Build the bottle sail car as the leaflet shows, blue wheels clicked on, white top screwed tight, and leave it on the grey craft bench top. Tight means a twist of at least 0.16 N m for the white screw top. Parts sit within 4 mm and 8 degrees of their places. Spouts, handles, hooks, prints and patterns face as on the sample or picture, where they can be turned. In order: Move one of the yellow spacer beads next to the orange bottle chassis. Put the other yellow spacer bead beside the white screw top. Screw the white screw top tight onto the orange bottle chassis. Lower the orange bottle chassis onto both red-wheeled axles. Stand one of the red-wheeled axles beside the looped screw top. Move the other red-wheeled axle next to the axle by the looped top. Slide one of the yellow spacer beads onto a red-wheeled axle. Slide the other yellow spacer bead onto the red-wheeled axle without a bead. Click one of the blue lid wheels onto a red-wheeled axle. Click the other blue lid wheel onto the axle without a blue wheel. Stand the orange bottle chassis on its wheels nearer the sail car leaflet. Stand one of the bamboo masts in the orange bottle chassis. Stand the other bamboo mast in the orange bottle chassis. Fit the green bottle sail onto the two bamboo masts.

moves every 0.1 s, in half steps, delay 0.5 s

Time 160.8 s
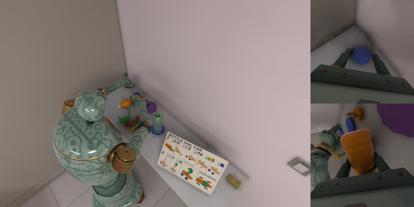C550 R445791508458562566527578444064e478741402 L433803571508579561599500487068e385744482

hold
hold
L500498500500500500497
hold
hold
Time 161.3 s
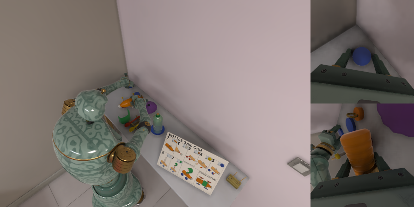C550 R445791508458562566527578444064e478741402 L433804571508579561599500487052e386743482

hold
Le495490506
Le493482512
Le493478512
Le496480512
Le497480510
Le500478510
Le500478510
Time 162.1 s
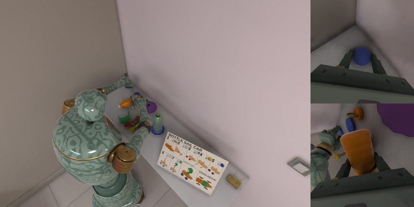C550 R445791508458562566527578444064e478741402 L433804571508579561599500487052e386742482

Le501480508
L500498500e502480507
Le504486505
hold
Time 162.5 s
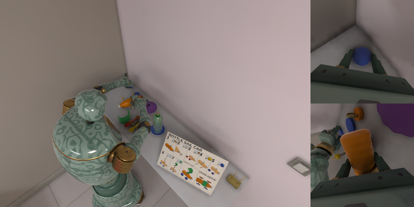C550 R445791508458562566527578444064e478741402 L433804571508579561599500487052e385738485

L498498499
hold
hold
L500492500
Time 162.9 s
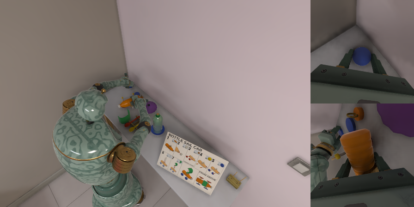C550 R445791508458562566527578444064e478741402 L433804571508579561599500487052e385734487

L500482497
L498464496
L499450492
L498434479500498500500
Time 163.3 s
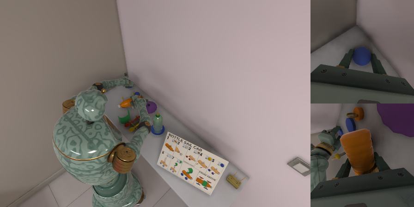C550 R445791508458562566528578444064e479741402 L433804571508579561599500487052e385733487

L499422462
L494416441500496500500
L491414421500494500500e433454510
L490418406500494500500e442458507
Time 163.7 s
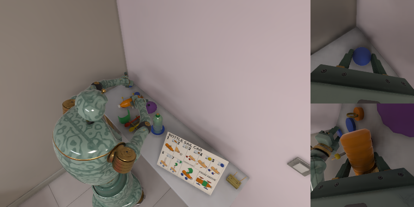C550 R445791508458562566527578444064e479741402 L433800571508579561599500487052e382731488

L491426398499494502500e450462503
L489436390497492500500
L489444384497492500500
L488456379499492502500
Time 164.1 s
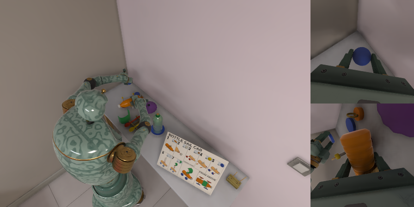C550 R445791508458562566527578444064e479741402 L432784563507579561599500489052e369723492

L489468377499492502500
L490482376499492502500
L489496374499492502500
L489514384499492502500
